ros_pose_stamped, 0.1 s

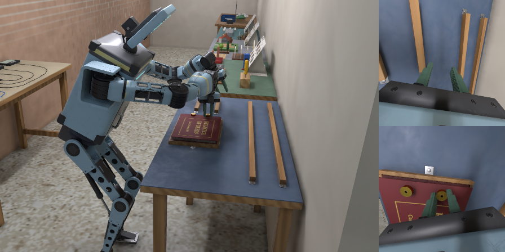R 502 141 57, 1 -2 -100, 94 35 0, 25. L 563 360 128, 45 10 -89, 88 -24 42, 44. Base. Camera 639 -1756 778, -11 92 -39, 99 14 4
right_pose: {position: {x: 0.5018, y: 0.1415, z: 0.0568}, orientation: {x: 0.571, y: 0.821, z: -0.004, w: 0.008}}
right_gripper: {position: 0.0247}
left_pose: {position: {x: 0.5632, y: 0.3601, z: 0.1282}, orientation: {x: 0.758, y: 0.607, z: 0.212, w: 0.107}}
left_gripper: {position: 0.0436}
base: {forward: 0.0000, left: 0.0000, turn_left: 0.000}

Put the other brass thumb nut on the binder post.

right_pose: {position: {x: 0.5009, y: 0.1425, z: 0.0569}, orientation: {x: 0.741, y: 0.672, z: 0.001, w: 0.008}}
right_gripper: {position: 0.0357}
left_pose: {position: {x: 0.5630, y: 0.3599, z: 0.1288}, orientation: {x: 0.758, y: 0.607, z: 0.213, w: 0.107}}
